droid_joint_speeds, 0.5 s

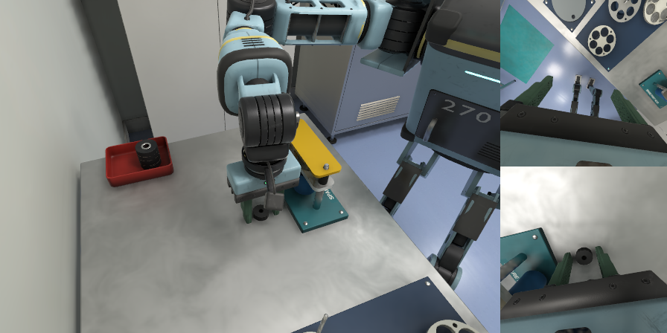R joints 128 47 -99 96 -85 86 -11, 544 -261 15, 0 0 -100, 86 -50 0, 44. L joints 151 30 -96 95 -62 98 -115, 483 130 216, 0 0 -100, 0 -100 0, 110. Torso joints 364. Base. Camera 837 -53 491, -55 -44 -71, -63 77 1

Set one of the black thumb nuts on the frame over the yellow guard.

[0.07, 0.00, -0.07, 0.00, 0.04, -0.03, -0.02, 1.00, 0.02, 0.00, 0.01, -0.01, 0.01, 0.01, 0.00, 0.00, -0.007, 0.000, 0.000, 0.000]
